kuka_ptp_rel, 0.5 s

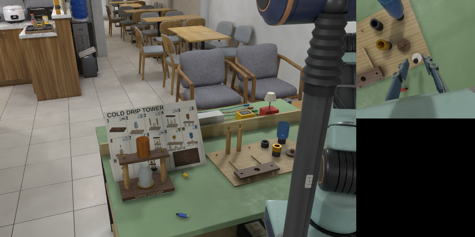R joints 11 42 -8 92 22 37 -49, 617 -139 109, 24 7 -97, 28 -96 0, 46. Torso joints 331. Base. Camera -659 359 805, 91 6 -41, 6 -100 -2

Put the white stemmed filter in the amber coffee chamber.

PTP_REL {A1 0.11, A2 0.78, A3 0.19, A4 -0.38, A5 0.10, A6 -0.37, A7 -0.08}
GRIP(7.4)
